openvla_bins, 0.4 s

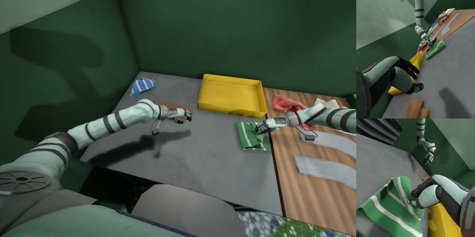R 379 64 609, -28 53 80, -95 -26 -16, 0, tips 13 29 105, 18 41 105, 3 42 107. L 33 13 604, 43 43 79, -86 46 22, 22, tips 9 -23 104, 18 -61 105, 3 -53 105. Base. Head 14 49. Camera 1382, -3 -58 -81

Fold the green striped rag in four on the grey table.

130 129 129 128 129 127 0 128 128 128 128 128 128 128 128 128 128 128 128 128 128 128 68 128 128 128 128 128 128 128 128 128 128 128 128 128 128
